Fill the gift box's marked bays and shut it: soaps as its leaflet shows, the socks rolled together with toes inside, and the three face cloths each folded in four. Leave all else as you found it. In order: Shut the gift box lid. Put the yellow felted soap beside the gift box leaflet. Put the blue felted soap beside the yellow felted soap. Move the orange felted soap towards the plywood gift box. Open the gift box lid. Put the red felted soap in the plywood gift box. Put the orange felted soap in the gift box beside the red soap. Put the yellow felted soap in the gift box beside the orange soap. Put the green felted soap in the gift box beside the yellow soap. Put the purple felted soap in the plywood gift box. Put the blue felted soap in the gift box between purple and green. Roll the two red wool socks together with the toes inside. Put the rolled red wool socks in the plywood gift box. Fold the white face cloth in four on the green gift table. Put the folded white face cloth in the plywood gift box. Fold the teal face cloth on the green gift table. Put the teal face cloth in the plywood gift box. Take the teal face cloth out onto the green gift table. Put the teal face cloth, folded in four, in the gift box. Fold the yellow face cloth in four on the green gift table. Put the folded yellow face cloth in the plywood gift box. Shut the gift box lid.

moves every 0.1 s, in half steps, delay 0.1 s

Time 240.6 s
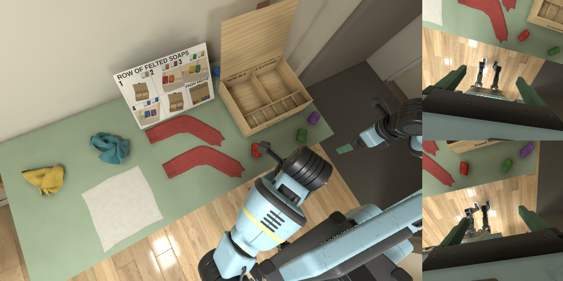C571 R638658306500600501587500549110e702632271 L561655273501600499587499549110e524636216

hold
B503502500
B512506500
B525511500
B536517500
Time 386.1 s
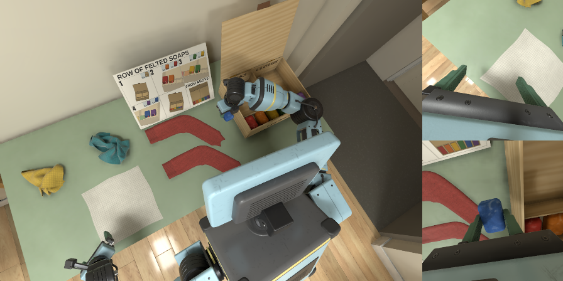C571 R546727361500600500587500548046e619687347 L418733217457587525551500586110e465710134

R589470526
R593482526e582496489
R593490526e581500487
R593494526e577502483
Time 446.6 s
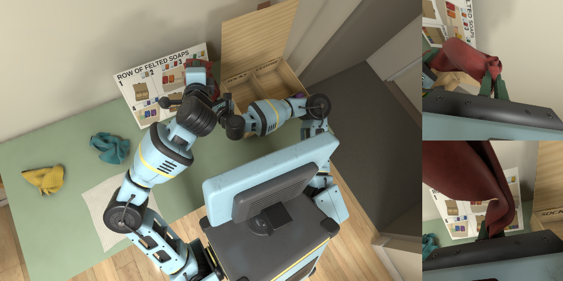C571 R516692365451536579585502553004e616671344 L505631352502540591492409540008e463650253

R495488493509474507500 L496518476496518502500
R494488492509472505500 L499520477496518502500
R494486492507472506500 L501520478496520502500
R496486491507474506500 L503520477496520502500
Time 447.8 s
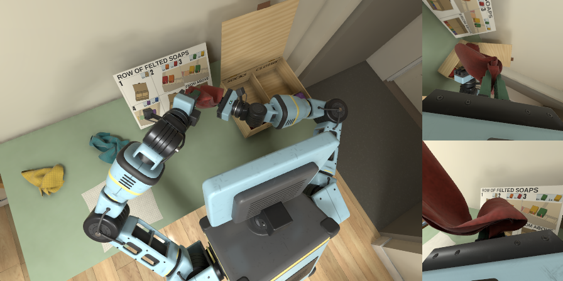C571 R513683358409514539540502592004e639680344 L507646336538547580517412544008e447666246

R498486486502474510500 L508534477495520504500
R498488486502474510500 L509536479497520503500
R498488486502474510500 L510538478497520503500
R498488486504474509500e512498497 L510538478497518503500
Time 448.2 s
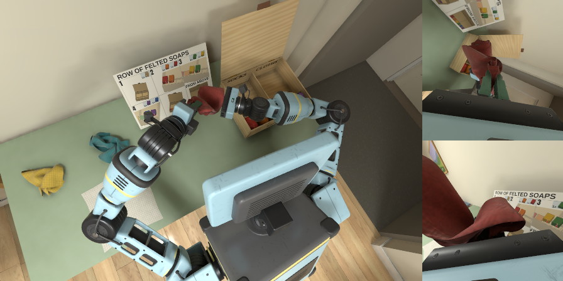C571 R512680355402507520521502598004e643682344 L509654331548550572526413543008e443672245

R500486485504474509500e506496498 L512536477498518505500
R502488488501478508500 L510530483497516503500
R501492493500486504500 L506520489499510503500
R500496496501492502500 L502512495499506503500
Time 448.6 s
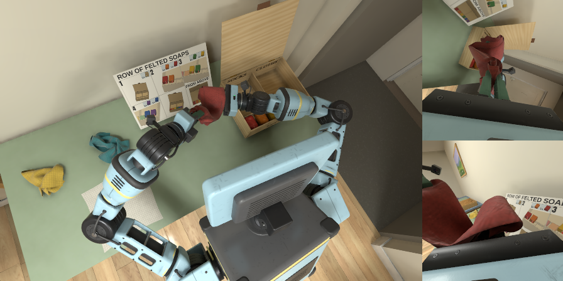C571 R513678352400501505505500600004e644681343 L511661327555552566533415540008e441678244

hold
hold
hold
hold
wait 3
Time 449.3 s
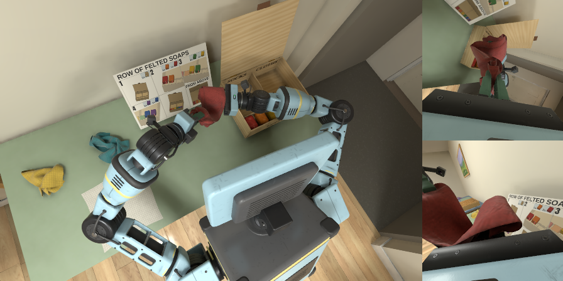C571 R513677352400500501501500600004e644679343 L511662327556553564534415540008e441679244

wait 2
L500524500497500503500
L500550500495500504500
L500570500493500505500
L501584502492500506500e490528491
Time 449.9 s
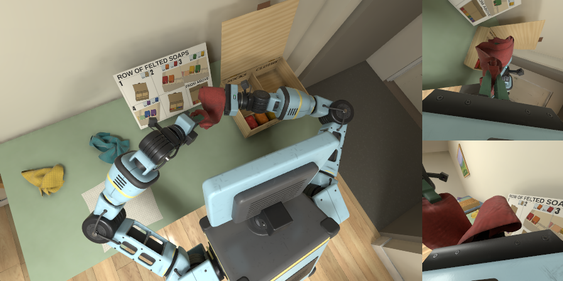C571 R513677352400500501501500600004e644679343 L511669327555555563536417542008e440681243

L503590501490500508500e491524493
L503588501490500508500
L503588503490500508500
L504590505492500508500
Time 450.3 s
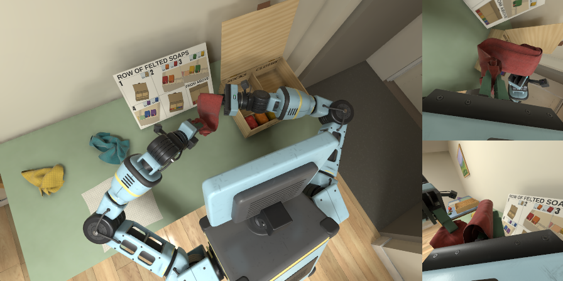C571 R513677352400500501501500600004e644679342 L512689327551562559541422547008e438687242

L505588511493500505500
L506586515495500504500
L507586521495500504500
L509582527495500504500e509530516
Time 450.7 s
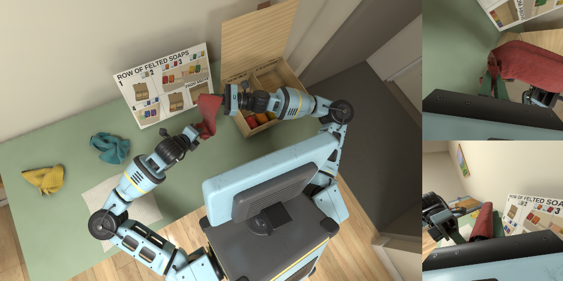C571 R513677352400500501501500600004e644679342 L513706329549567556543425550008e438695243

L509580531495500504500e513526521
L509576533495500504500e516530523
L509562527e515526520
L505542517499500503500
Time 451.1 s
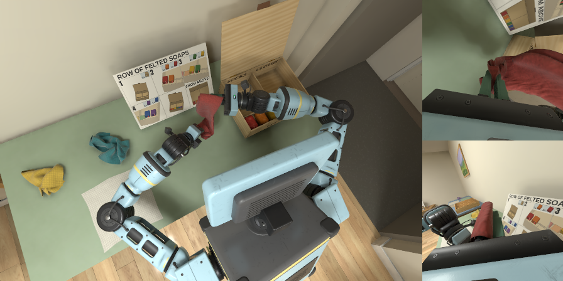C571 R513677352400500501501500600004e644679343 L515724335547570554546428553008e441702248

L501520508
hold
L500500500
hold
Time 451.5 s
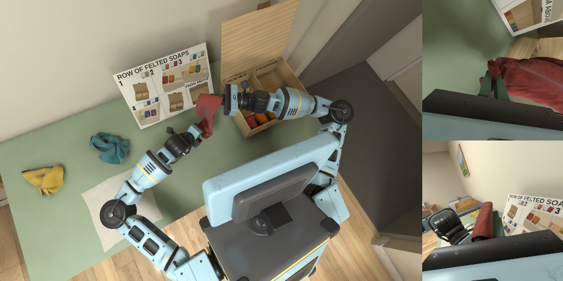C571 R513677352400500501501500600004e644679343 L516730337546570554546429553008e443705249

hold
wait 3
L500500500498500501540
L500500500500500500540
L500500500500500500536
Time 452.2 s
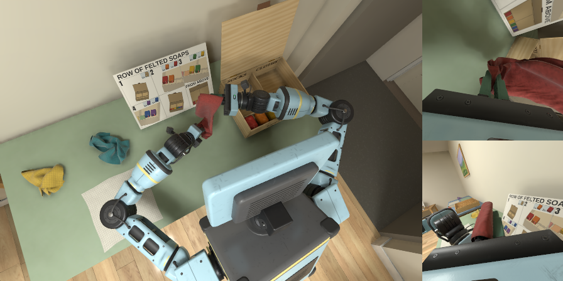C571 R513677352400500501501500600004e644679343 L516730337546571553546429554015e443705249

hold
hold
hold
hold
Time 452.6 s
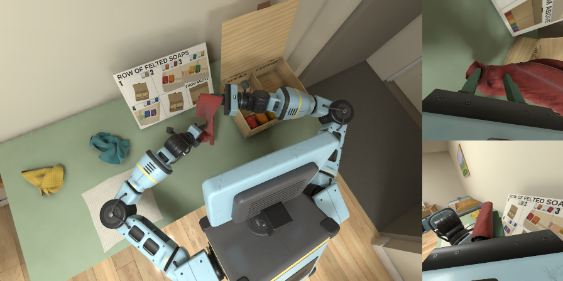C571 R513677352400500501501500600004e644679343 L516730337546571553546429554051e443705249

hold
hold
hold
hold
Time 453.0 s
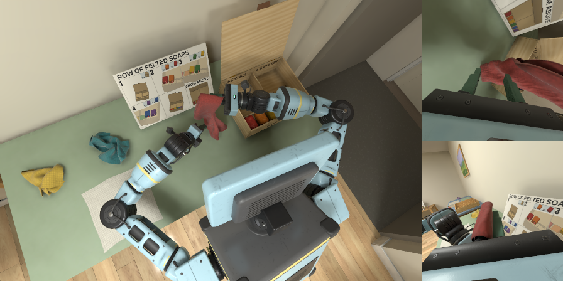C571 R513677352400500501501500600004e644679343 L516730337546571553546429554051e443705249

hold
hold
hold
hold
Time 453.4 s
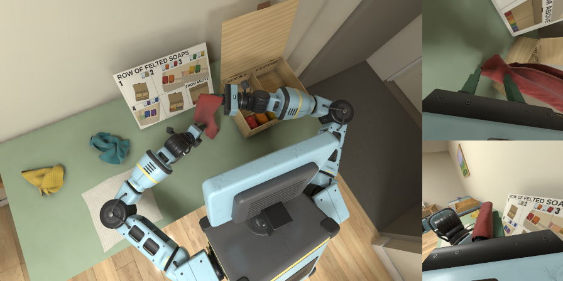C571 R513677352400500501501500600004e644679343 L516730337546571553546429554051e443705249

hold
hold
L487486486
L475470471
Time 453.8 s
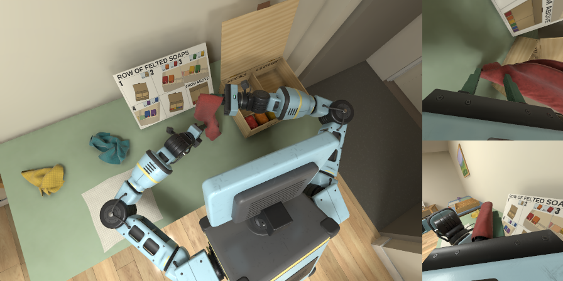C571 R513677352400500501501500600004e644679343 L516730337546571553546429554051e443705249

L465456458503498497500
L461450449507496495500
L460452447514494492500
L464454450521492487500
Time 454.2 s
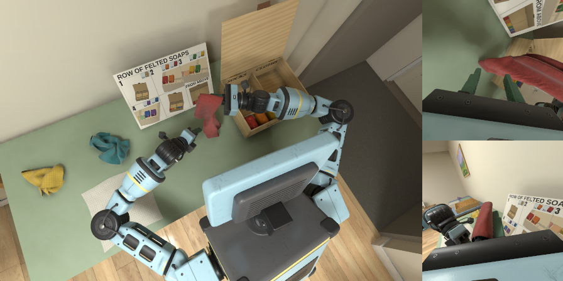C571 R513677352400500501501500600004e644679343 L509721329547568556544427553051e437702240

L466456451523490484500
L467458453525488483500
L469460452526488485500e482502406
L469462452524490485500
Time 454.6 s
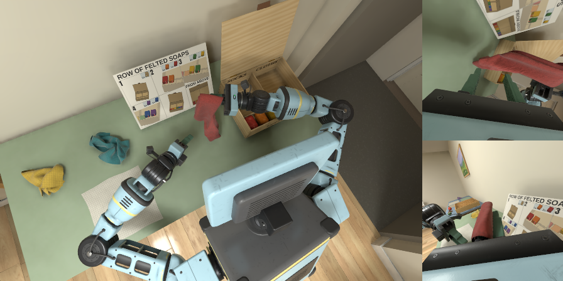C571 R513677352400500501501500600004e644679343 L502712319548554568533416543051e430704220

L471464451523490484500
L474466453525490483500
L476470454526488485500
L479474455524488485500
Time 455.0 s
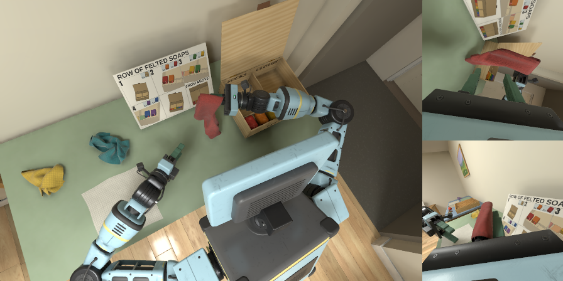C571 R513677352400500501501500600004e644679342 L494703308547531582517405527051e428704199

L484482463519492488500
L492490475512496493500
L497496488507498495500
hold
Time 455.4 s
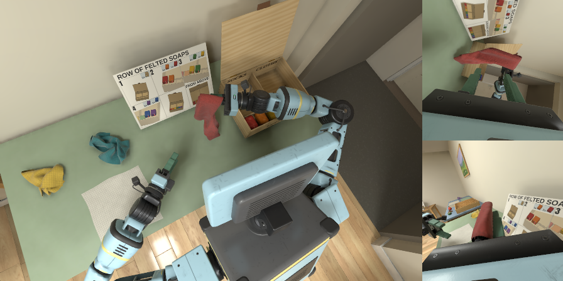C571 R513677351400500501501500600004e644679342 L490699299543515589507401514051e430703184

L500500500500500500500
hold
hold
hold
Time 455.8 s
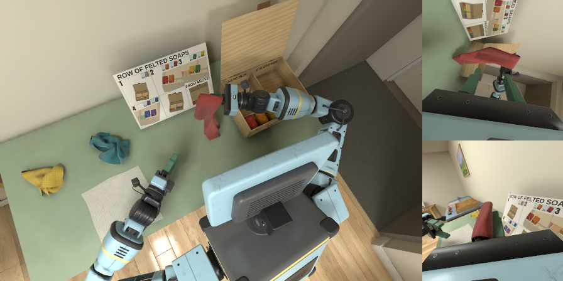C571 R513677352400500501501500600004e644679342 L490699299543514589506401513051e430703183

hold
hold
hold
hold
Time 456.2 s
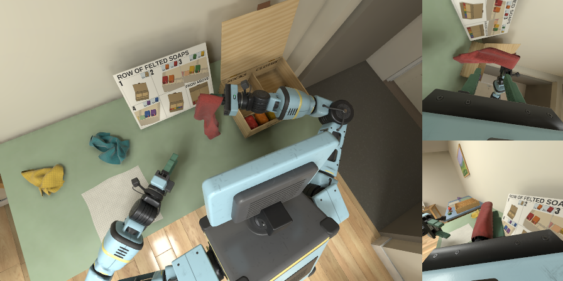C571 R513677352400500501501500600004e644679342 L490699299543514589506401513051e430703183

hold
hold
hold
hold
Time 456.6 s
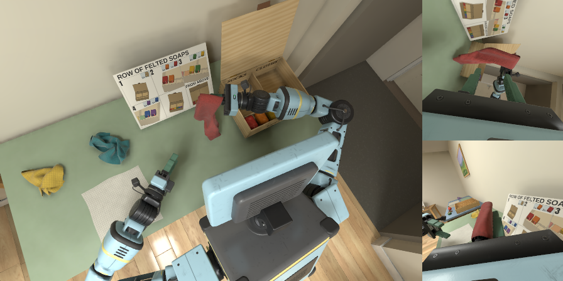C571 R513677352400500501501500600004e644679342 L490699299543514589506401513051e430703183

hold
hold
hold
R500500500470500500500
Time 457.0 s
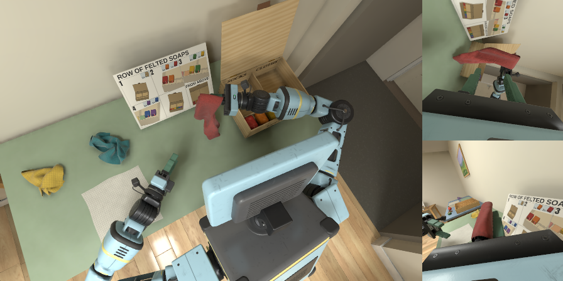C571 R513677352400500501501500600004e644679342 L490699299543514589506401513051e430703183

R500500500437502500500
R500500500426502501500
R500500500426500501500
R500500500428500500500
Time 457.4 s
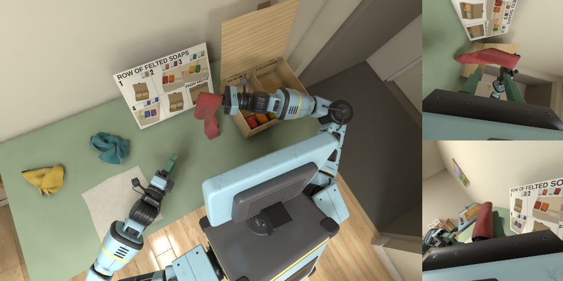C571 R513677352400500502502530595004e644680343 L490699299543514589506401513051e430703183

R499500498428500500500
R499502498426500501500
R500502500426500501500
R500500500428500500500
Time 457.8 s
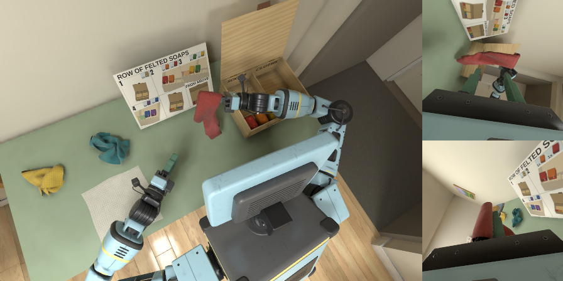C571 R513677351400500502501576564004e644681343 L490699299543514589506401513051e430703183

R500498500428500500500
R500498500428500500500e498520505
R500500500428500498500e497532508
R500502500428500500500e498528505
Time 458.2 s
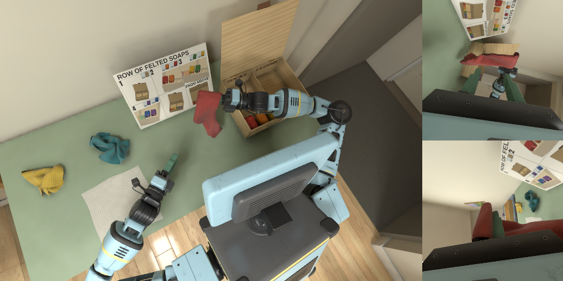C571 R512677351400500501500600507004e644682343 L490698299543514589506401513051e430703183

R500500500426502501500e497522503 Le502498499
R500500500426502501500 L500500500
R500498500428502500500
R500502500426500499500
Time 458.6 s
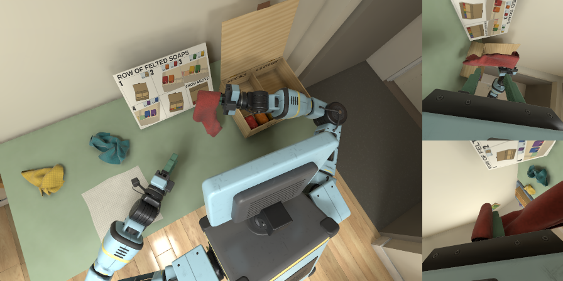C571 R513677352400500501499591459004e644688344 L490698299543514589506401513051e430702183

R499500498426500501500
R500500500426502501500
R500500500426502501500e494520502
R500500500428500500500
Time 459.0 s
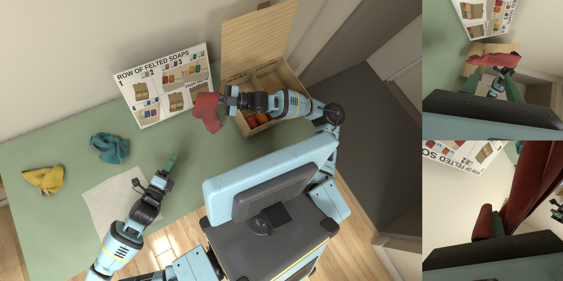C571 R513677352400500502498549413004e643690344 L490699299543514589506401513051e430702183

R500500500426500501500
R500500500426502499500
R500500500426500499500
R500500500426500501500
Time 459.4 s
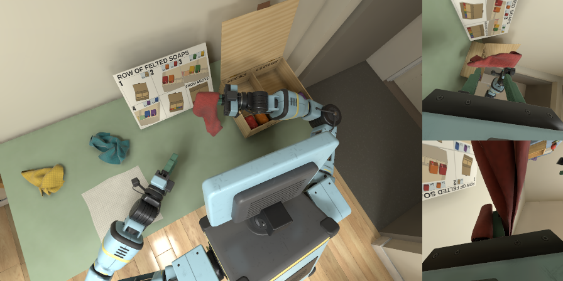C571 R513677352400500502498502400004e643694345 L490699299543514589506401513051e430702183

R500498500433502500500
R500500500459502500500
R500500500485500500500
hold
